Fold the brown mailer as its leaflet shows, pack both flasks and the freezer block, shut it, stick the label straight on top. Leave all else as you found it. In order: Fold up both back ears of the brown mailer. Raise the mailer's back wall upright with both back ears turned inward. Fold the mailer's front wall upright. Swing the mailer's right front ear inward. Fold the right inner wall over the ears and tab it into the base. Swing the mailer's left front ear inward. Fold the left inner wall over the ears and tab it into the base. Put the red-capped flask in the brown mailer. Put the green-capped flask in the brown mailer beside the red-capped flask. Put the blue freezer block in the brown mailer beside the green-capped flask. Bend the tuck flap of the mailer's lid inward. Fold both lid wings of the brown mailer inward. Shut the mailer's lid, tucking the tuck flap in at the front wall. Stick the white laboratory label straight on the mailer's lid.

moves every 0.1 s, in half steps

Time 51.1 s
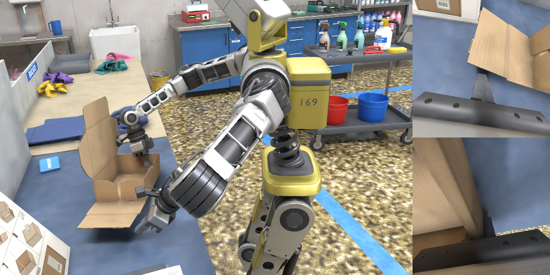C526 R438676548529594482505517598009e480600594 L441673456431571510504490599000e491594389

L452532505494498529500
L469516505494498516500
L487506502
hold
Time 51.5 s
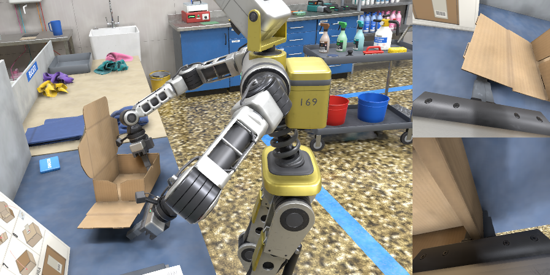C526 R438676548529594482505517598009e480600594 L435676456424564507504493600000e489601393

hold
R500504500508500497500 L497492500508502497500
R500504500518500497500 L494486499516502491500
R502510499522500497500 L492484496517500490500
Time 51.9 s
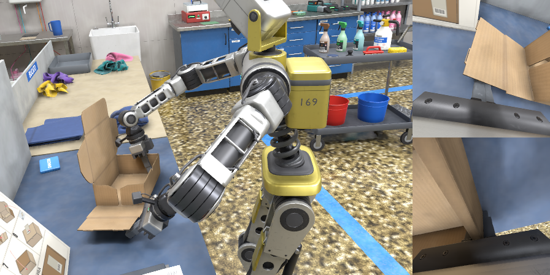C526 R438677548529595490505509599009e478599592 L435674456426566513504486599000e490599391

R500514500521500495500 L491478501520502491514
R501514502514500495500 L495454521535504487500
R504514502507498495500 L497432541552504483530
R505512504 L501436556557508479500e518462480
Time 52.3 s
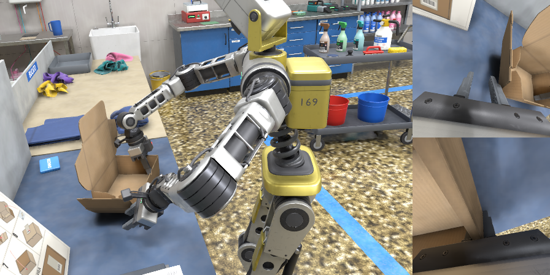C526 R438677547528596496507502600009e477599588 L434663461434566535504457590035e495592386

L502454562551514476517
L501474553534518471500
L501488543515520470500
L501492536506522474500
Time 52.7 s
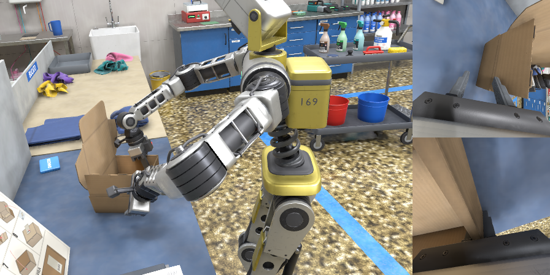C526 R438677547528596496506502600009e477599588 L435658472454568557504438578052e491584387

L499496520503514483500e462456522
Le493494505
Le511516492
Le516526491
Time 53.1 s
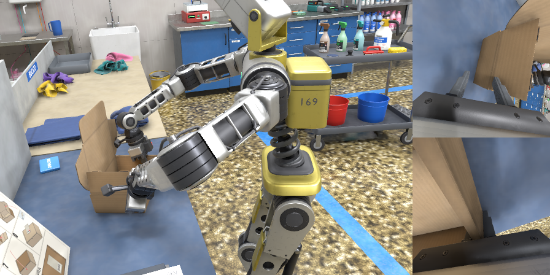C526 R438677547528596496506502600009e477599588 L435658474460570559504437578052e487580389

L498500501e516526491
Le517530493
Le517528493
Le517530496
